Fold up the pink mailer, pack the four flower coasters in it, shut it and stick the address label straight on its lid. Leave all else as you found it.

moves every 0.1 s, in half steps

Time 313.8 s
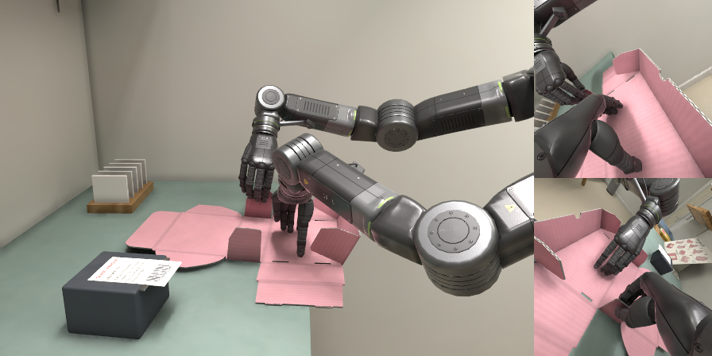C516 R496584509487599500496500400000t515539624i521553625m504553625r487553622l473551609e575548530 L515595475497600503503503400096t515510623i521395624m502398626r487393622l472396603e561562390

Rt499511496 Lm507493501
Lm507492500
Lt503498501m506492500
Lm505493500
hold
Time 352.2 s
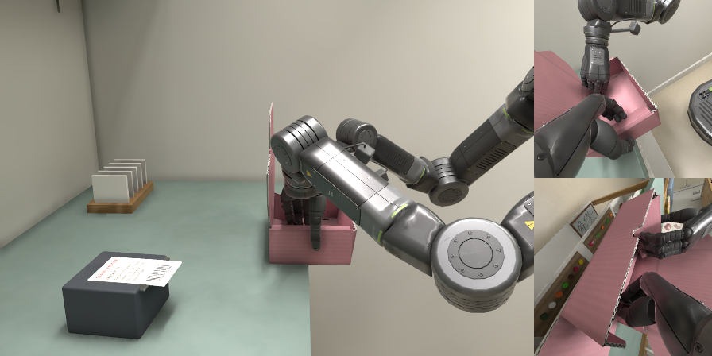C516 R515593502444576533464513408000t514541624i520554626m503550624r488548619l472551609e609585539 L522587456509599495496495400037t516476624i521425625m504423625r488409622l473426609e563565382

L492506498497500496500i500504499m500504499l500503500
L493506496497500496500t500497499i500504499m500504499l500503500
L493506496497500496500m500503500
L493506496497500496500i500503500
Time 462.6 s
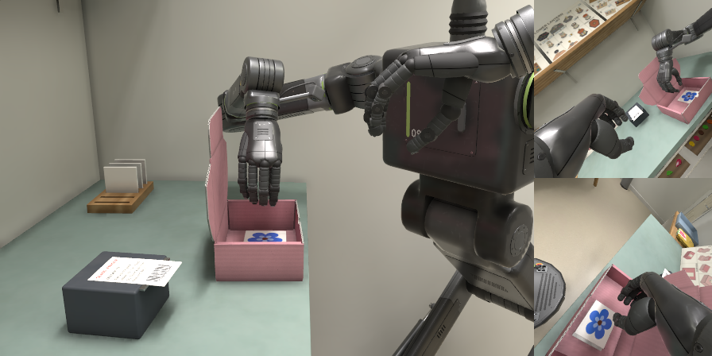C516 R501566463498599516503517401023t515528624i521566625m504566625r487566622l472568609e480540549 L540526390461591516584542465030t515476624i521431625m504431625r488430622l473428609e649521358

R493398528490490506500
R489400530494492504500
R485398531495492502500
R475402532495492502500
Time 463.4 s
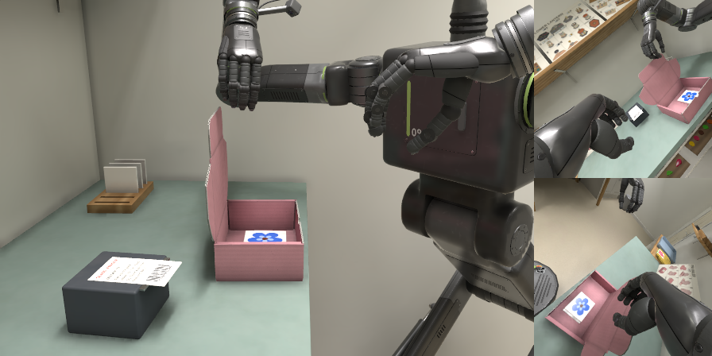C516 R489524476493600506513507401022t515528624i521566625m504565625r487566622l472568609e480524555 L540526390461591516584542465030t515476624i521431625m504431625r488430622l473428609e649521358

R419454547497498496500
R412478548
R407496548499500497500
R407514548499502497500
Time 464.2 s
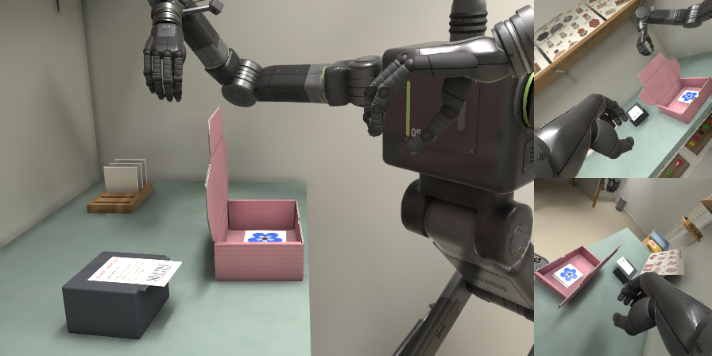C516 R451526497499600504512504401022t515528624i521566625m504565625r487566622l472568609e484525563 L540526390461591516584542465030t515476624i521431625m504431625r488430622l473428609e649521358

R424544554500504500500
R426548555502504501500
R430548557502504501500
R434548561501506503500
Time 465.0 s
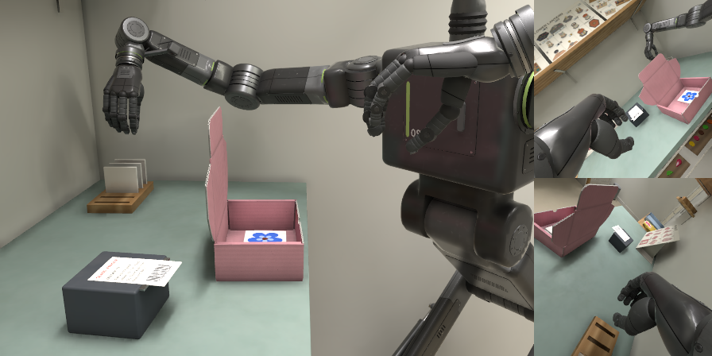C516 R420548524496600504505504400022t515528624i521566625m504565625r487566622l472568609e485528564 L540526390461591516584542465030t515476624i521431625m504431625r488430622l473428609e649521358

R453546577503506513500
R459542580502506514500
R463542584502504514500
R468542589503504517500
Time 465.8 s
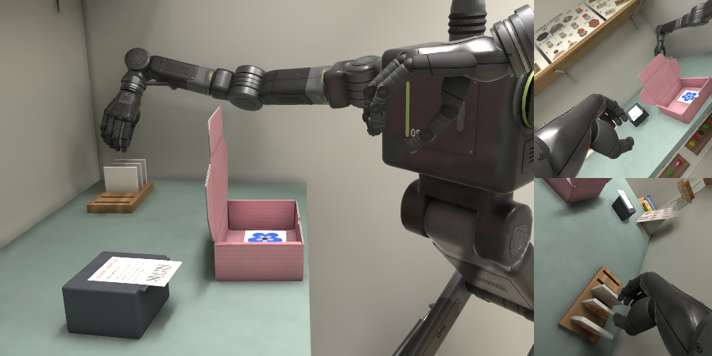C516 R405564555478597507498506400022t515528624i521566625m504565625r487566622l472568609e487529568 L540525391461591516584542465030t515476624i521431625m504431625r488430622l473428609e649521358

hold
R501496498
hold
hold
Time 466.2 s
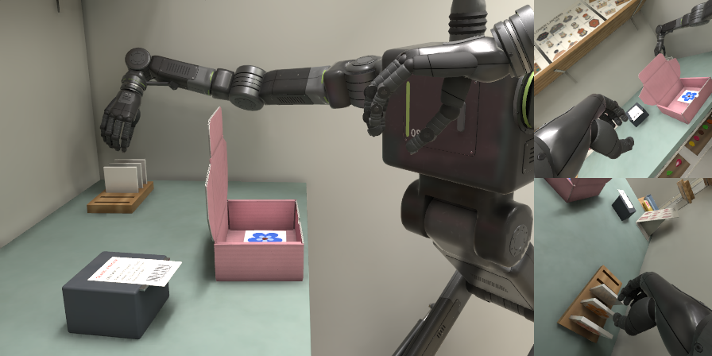C516 R405564555478597507498506400022t515528624i521566625m504565625r487566622l472568609e487529568 L540526391461591516584542465030t515476624i521431625m504431625r488430622l473428609e649521358

hold
hold
R504496497
R504494495
hold
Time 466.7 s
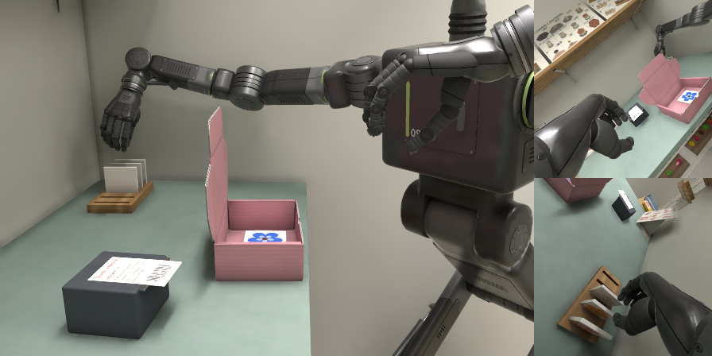C516 R405564554478597507498506400022t515528624i521566625m504565625r487566622l472568609e487529568 L540526391461591516584542465030t515476624i521431625m504431625r488430622l473428609e649521358

hold
R503534499i500499500m500498500r500498500l500498500e503508508
R503570499500502500500m500499500r500497500l500497500e511520514
R502574501t501506499i500497499m500498499
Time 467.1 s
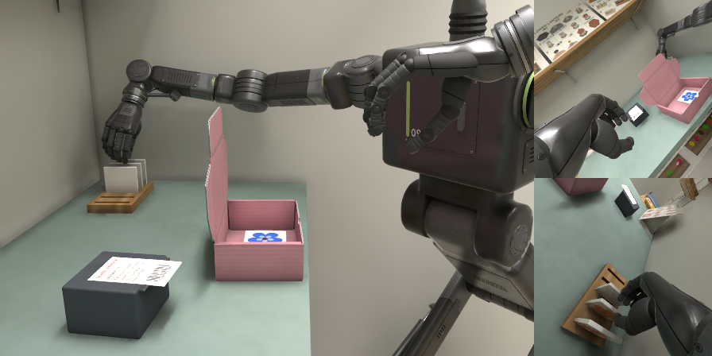C516 R406574554478597507497506400021t515528624i521565625m504564625r487564622l472566609e488531570 L540526391461591516584542465030t515476624i521431625m504431625r488430622l473428609e649521358

R502556501t500503500i500497500m500498500
R501530498t501504499m500498499
R502526501t501507498i500497499m500499500r500496500l500496500
Rt501513496i500494498m501498500r500495500l500495500
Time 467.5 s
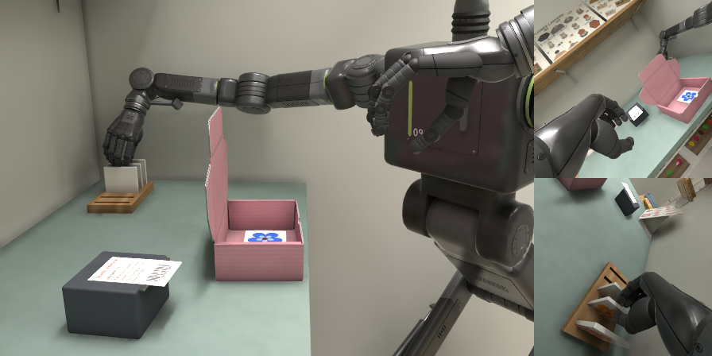C516 R406577553476597504496504400009t516535623i520559624m503559622r487561622l472563609e489534570 L541526390461590516583543465030t515476624i521431625m504431625r488430622l473428609e649521358

Rt501513496
hold
Rm501500502r500499500l500499500
Ri500497499r500499500l500499500
Rt501509497m501499501l500498500
Ri500496499r500498500
R501514503
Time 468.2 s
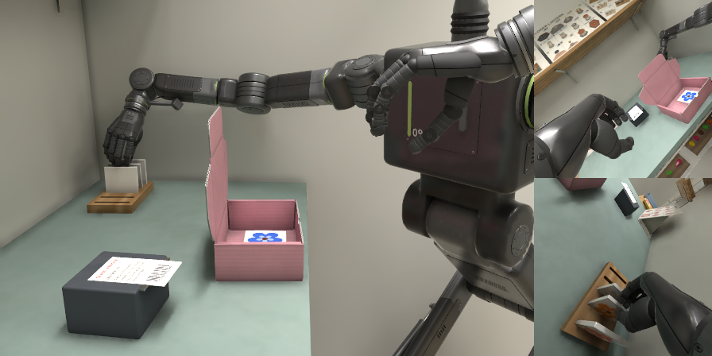C516 R405577554476597504496503400004t516538622i521557623m504557623r487557622l472559609e489534571 L541526390461591516583543465030t515476624i521431625m504431625r488430622l473428609e649521358

R501496503m500499501
R499466502t500510497l500499500
R501430498i500495499m500497500
R504404497t500505499i500497499r500499500l500499500
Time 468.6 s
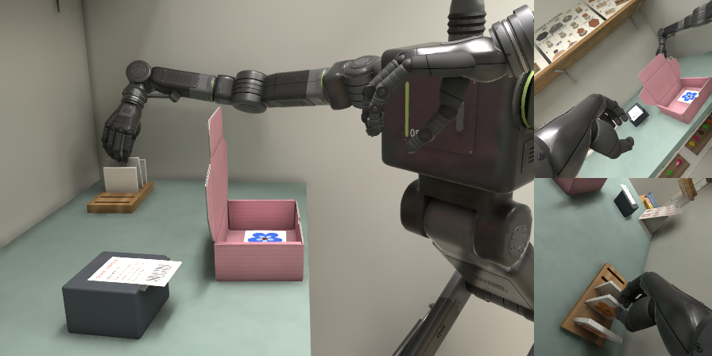C516 R405572554478597506497505400004t516539622i521558624m504558624r487556622l472558609e488531570 L540526391461591516584542465030t515476624i521431625m504431625r488430622l473428609e649521358

R505396498i500495499m501496499l500499500
R510412476497498496500t500507498i500494498m501496498
R517440439489498490500t500510497r500499500
R524458411486496487500t500511496i499494498m500496498
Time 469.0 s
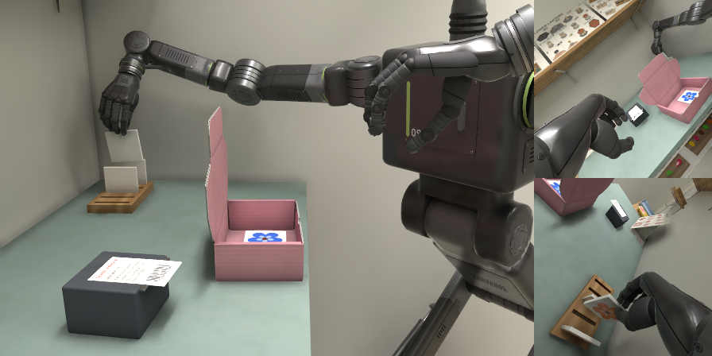C516 R407552548481598503498502400004t516538623i521557624m505557624r487555622l472557609e486525566 L540525390461591516584542465030t515476624i521431625m504431625r488430622l473428609e649521358

R530460403486496487500t500512496i499493498m500495499r500499500l500499500
R535460406486496488500r500499500e500504500
R539456408487496491500m500495498
R542452414488496492500i500491497m500494497r500498500l500498500
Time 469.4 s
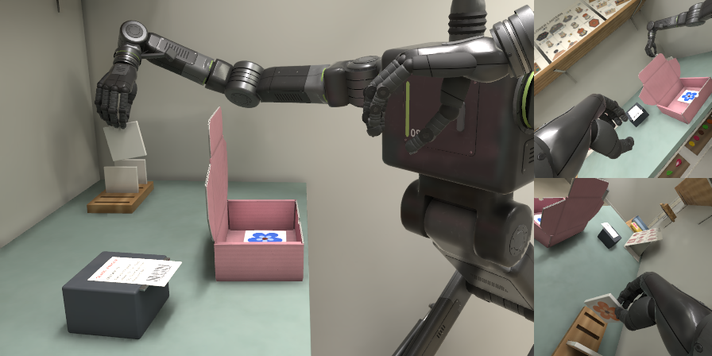C516 R414544527489599493501493400003t516539623i521558625m504557625r487553622l472556609e485527565 L540526390461591516584542465030t515476624i521431625m504431625r488430622l473428609e649521358

R549452415490494493500
R551450418491494496500
R555446424493496496500
R559444429495496497500
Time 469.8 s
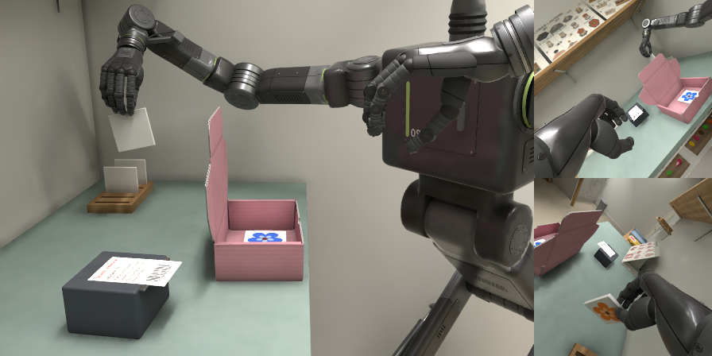C516 R425534509494599486504487401003t516539623i521557625m504556625r487552622l472554609e485528564 L540526390461591516584542465030t515476624i521431625m504431625r488430622l473428609e649521358

R565442432496494500500
R568440438496494500500
R573438442497496501500e496488494
R575438448499496502500e494482490
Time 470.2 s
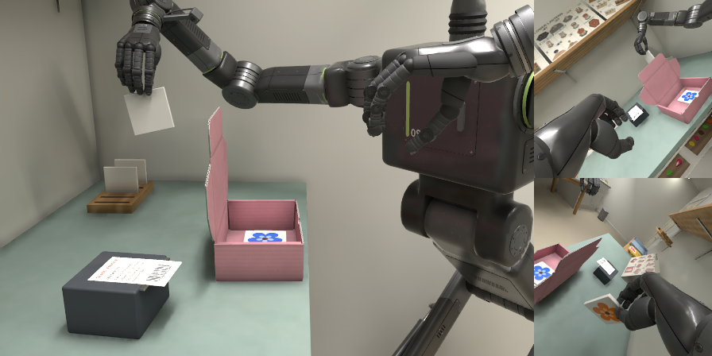C516 R440521495494599484508485401003t516539623i521557625m504556625r487552622l472554609e484526562 L540526390461591516584542465030t515476624i521431625m504431625r488430622l473428609e649521358

R578440454501496503500e493482488
R584440456502496505500
R584442461504496506500
R588444465505496504500
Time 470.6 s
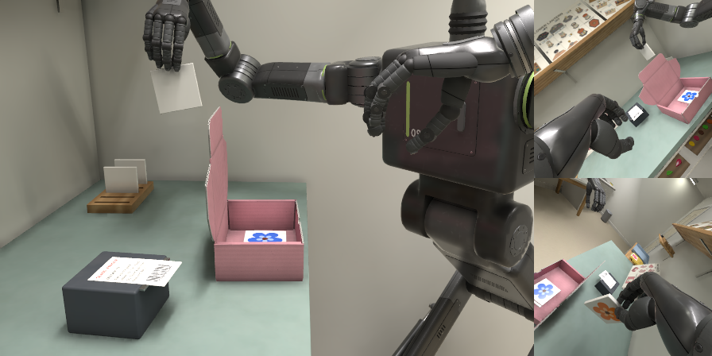C516 R455510487491598485511486402003t516539623i521557625m504556625r487552622l472554609e482522559 L540526390461591516584542465030t515476624i521431625m504431625r488430622l473428609e649521358

R594446468505496504500
R595454471506496505500
R600462473506496505500
R601484476508498506500
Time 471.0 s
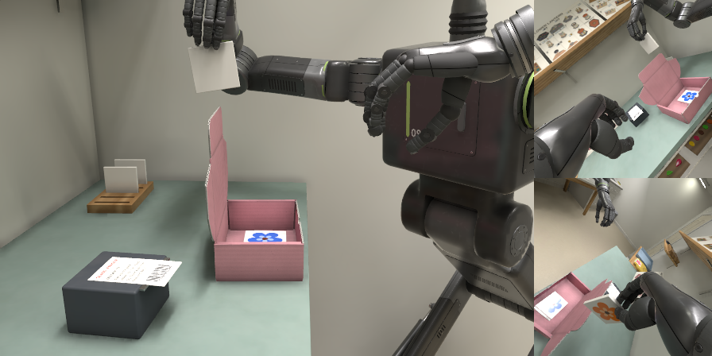C516 R478499480486599490514492401003t516539623i521557625m504556624r487552622l472554609e479516552 L540526390461591516584542465030t515476624i521431625m504431625r488430622l473428609e649521358

R602510479508500506500
R588542481509500504500e500496500
R569570483511498505500e501510507
R547590485511500505500e500528509
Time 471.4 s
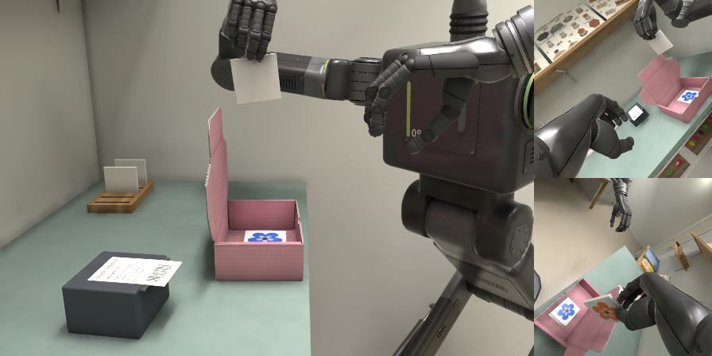C516 R496507475481598497515500401003t516539623i521557625m504556624r487552622l472554609e479514550 L540526390461591516584542465030t515476624i521431625m504431625r488430622l473428609e649521358

R531600486512500503500
R520602487512502503500
R511602487510502503500t501512495m500494497
R505604489511502501500
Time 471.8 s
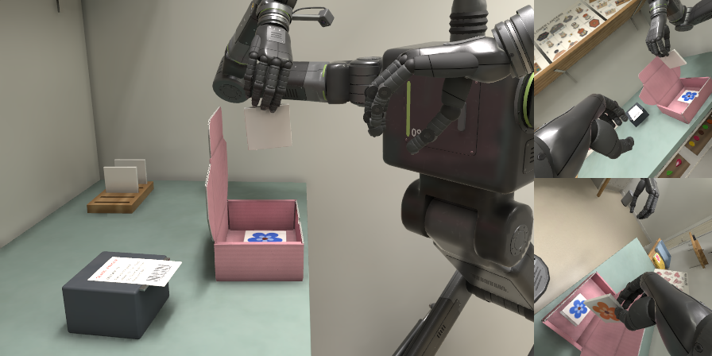C516 R501530472478597506513509401003t516538623i521557625m504556624r487552622l472554609e479523551 L540526390461591516584542465030t515476624i521431625m504431625r488430622l473428609e649521358

R503604490513504502500
R498604490513504502500
R496604489511504501500
R497580492509504500500
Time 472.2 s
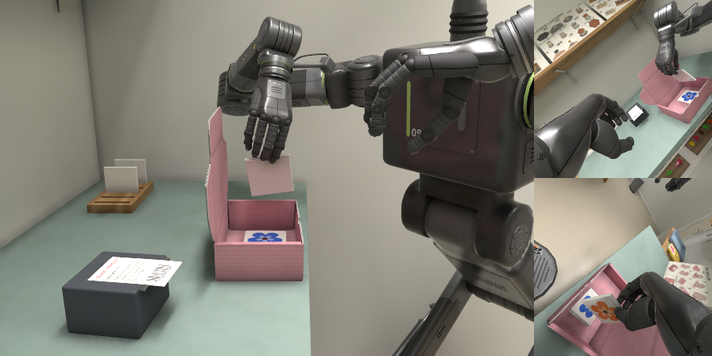C516 R501554470478596516510519402002t517539623i521557625m504554623r487552622l472554609e480532552 L540526390461591516584542465030t515476624i521431625m504431625r488430622l473428609e649521358

R499534497
hold
hold
Rt500512496m501497499
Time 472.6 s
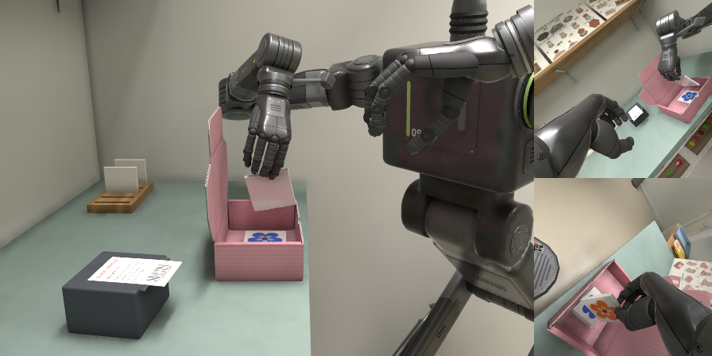C516 R501559470478596518509521403002t517539623i521557625m504554623r487552622l472554609e480534552 L540526390461591516584542465030t515476624i521431625m504431625r488430622l473428609e649521358

hold
R499498502
R498498504
hold
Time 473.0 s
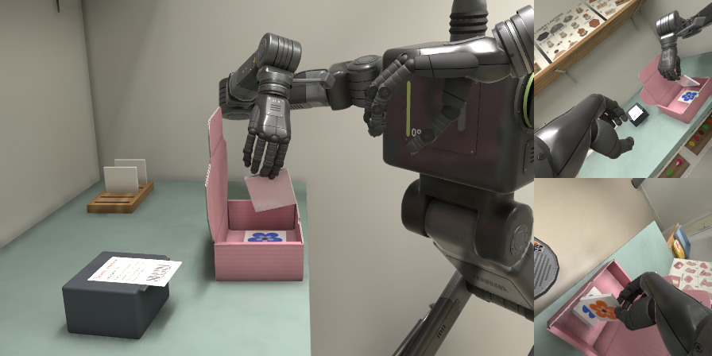C516 R500559470478596518509520403002t517539623i521557625m505554623r487552622l472554609e480534552 L540526390461591516584542465030t515476624i521431625m504431625r488430622l473428609e649521358

hold
hold
R489520495515502501500
R477542489528502502500
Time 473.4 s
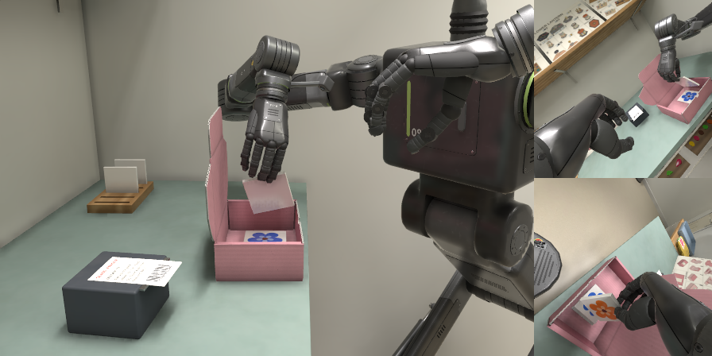C516 R499562470478594525508528404002t517539623i521557625m505554623r487552622l472554609e480535550 L540525390461591516584542465030t515476624i521431625m504431625r488430622l473428609e649521358

R474548485530502502500
R479544488524502501500
R490534493515502501500i499490497
R501524498507500504500
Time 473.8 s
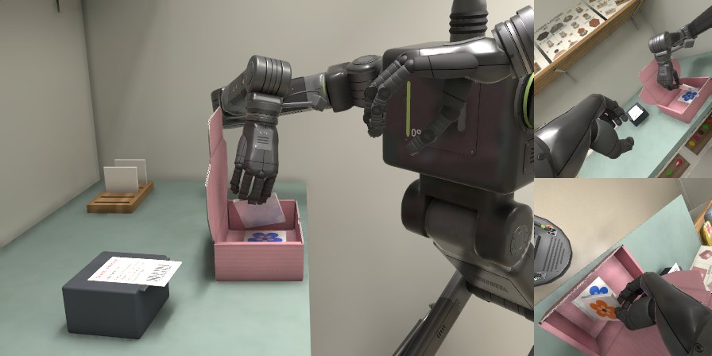C516 R495571468477589540507542410002t517539623i521557625m505554623r487552622l472554609e478538541 L540526390461591516584542465030t515476624i521431625m504431625r488430622l473428609e649521358

R514516503503492513500
R528510507500486522500
R531508509498484526500
R530510508498484526500t500510497i499492497m500497499r500499500l500499500e497498483
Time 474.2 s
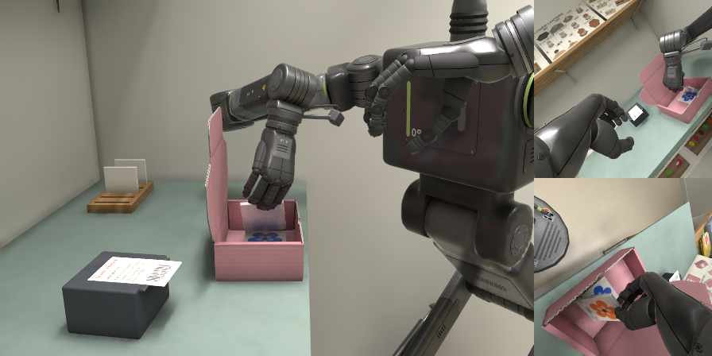C516 R499574469460584537509544410002t517539623i521557625m505554623r487552622l472554609e478540538 L540526390461591516584542465030t515476624i521431625m504431625r488430622l473428609e649521358

R519506507501490516500t500503499i500497499m500499500r500499500
R507500504t500499500i500501500m500501500r500501500l500501500
R502498501500500500500t500499500i500502500m500502500r500502500l500502500
Rt500498500i500502500m500503500r500503500l500503500
